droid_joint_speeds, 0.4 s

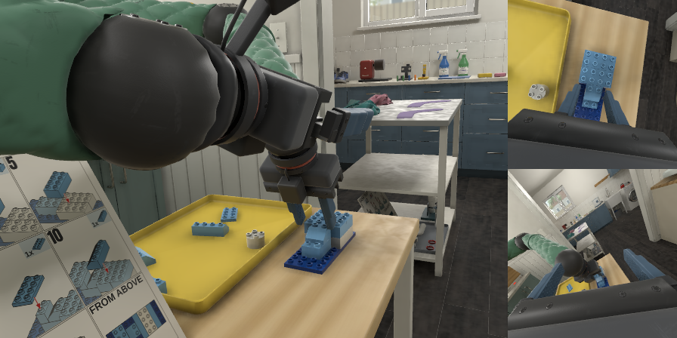R joints 83 68 -99 99 4 34 -86, 826 -321 276, 40 91 -12, 85 -41 -33, 110. L joints 83 7 -104 80 -111 95 144, 818 -93 64, 17 42 -89, 93 -37 0, 43. Torso joints 720. Base. Camera 851 -747 314, -19 95 -24, 98 17 -7

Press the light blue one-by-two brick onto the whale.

[0.00, 0.00, 0.00, 0.00, 0.00, 0.00, 0.00, 0.00, 0.08, 0.09, -0.05, 0.43, -0.16, -0.27, -0.55, 0.58, 0.000, 0.000, 0.000, 0.000]
